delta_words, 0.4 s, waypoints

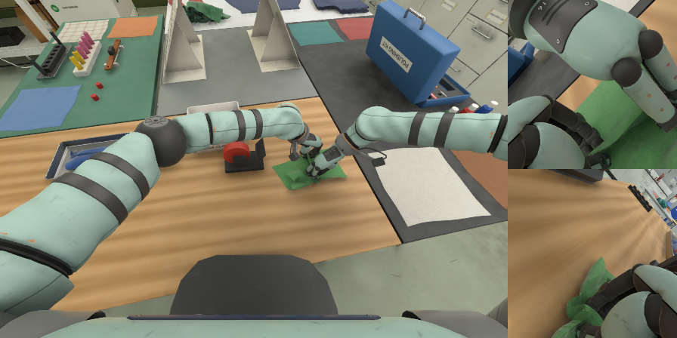R 198 518 288, -1 100 0, -96 -1 -29, 0, tips 11 35 102, 18 47 104, 3 49 104. L 176 518 360, 0 100 0, -96 0 -29, 0, tips 14 -36 102, 18 -48 104, 4 -48 104. Base. Head 0 52. Camera 1350, 0 86 51, 100 0 0

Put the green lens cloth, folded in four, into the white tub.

R right 1 up 7 away 1 tipaway 0 close 1t504518492i499486494m501493498 L up 7 away 1 tipaway 0t501485493i499512495m499505498 B500500500
